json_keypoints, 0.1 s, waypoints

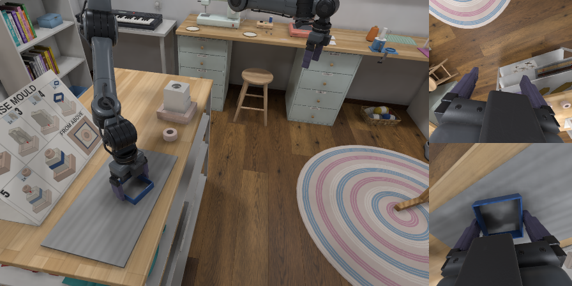R 389 -518 868, 0 0 -100, 12 -99 0, 94. L 577 290 1091, 0 0 -100, 0 -100 0, 94. Base. Camera 902 -793 1526, -45 61 -66, 78 63 5
{"right": {"points": [388.9, -518.3, 988.0, 381.6, -461.5, 868.1, 395.8, -574.6, 867.8]}, "left": {"points": [576.9, 289.6, 1210.9, 576.9, 232.6, 1090.8, 576.9, 346.6, 1090.9]}, "base": [0.0, 0.0, 0.000]}

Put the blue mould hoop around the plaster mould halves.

{"right": {"points": [389.4, -518.9, 988.7, 384.6, -482.0, 868.8, 394.5, -555.3, 868.7]}, "left": {"points": [577.7, 289.4, 1210.9, 577.8, 232.4, 1090.9, 577.8, 346.4, 1090.9]}, "base": [0.2, -0.2, 0.000]}
